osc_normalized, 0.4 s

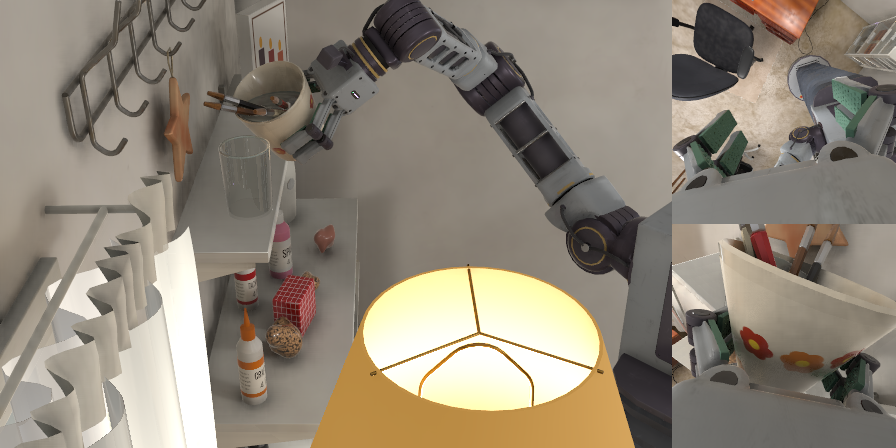R 521 -531 397, 67 -46 -58, -34 -89 31, 98. L 333 254 376, 0 0 -100, 0 -100 0, 112. Camera 1270 422 934, -57 -65 -50, -73 68 -4

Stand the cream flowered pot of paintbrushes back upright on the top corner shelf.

[0.002, 0.001, 0.019, -0.017, 0.100, 0.002, -0.43, 0.000, 0.000, 0.000, 0.000, 0.000, 0.000, -1.00]
